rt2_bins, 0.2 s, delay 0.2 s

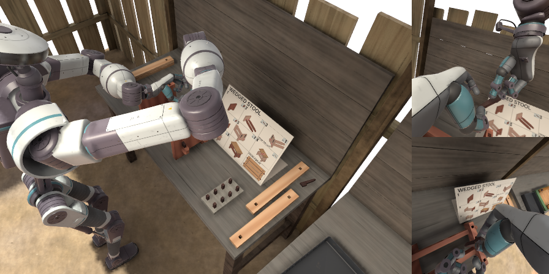R 640 -119 346, -34 34 -87, 49 -73 -48, 0, tips 21 45 153, 24 71 155, 9 55 80. L 615 -79 318, 60 -57 -57, -78 -56 -27, 19, tips 24 -31 133, 26 -86 135, 8 -54 93. Base. Camera 49 -942 1323, 38 48 -79, 78 -62 0

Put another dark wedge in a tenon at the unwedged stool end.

0 128 128 128 128 128 128 255 128 128 128 128 128 128 128 128 128 124 150 139 137 132 120 214 128 128 128 128 128 128 128 128 128 128 128 128
